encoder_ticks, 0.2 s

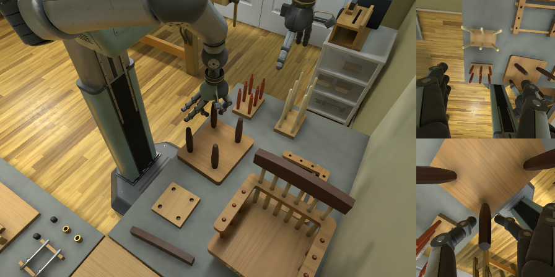R joints 109 -9 -126 113 -47 3 -17, 349 54 109, 0 1 -100, -73 -69 0, 32, tips 0 -26 145, 23 99 132, 0 24 147, -23 103 129. L joints 130 37 -127 109 -70 26 -114, 512 227 316, 0 0 -100, 0 -100 0, 126, tips 0 76 145, 23 -74 147, 0 -74 147, -23 -74 147. Torso joints 811. Base. Camera 694 -522 823, -33 52 -79, 84 54 0
3285,1947,617,3330,1510,2086,1859,32,0,-26,145,23,99,132,0,24,147,-23,103,129,3531,2468,607,3284,1247,2348,752,126,0,76,145,23,-74,147,0,-74,147,-23,-74,147,811,0,0,2048

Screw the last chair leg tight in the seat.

3281,1948,615,3330,1511,2080,1562,32,0,-26,144,23,102,130,0,24,147,-23,102,130,3531,2468,607,3285,1247,2348,752,126,0,76,145,23,-74,147,0,-74,147,-23,-74,147,812,0,0,2048
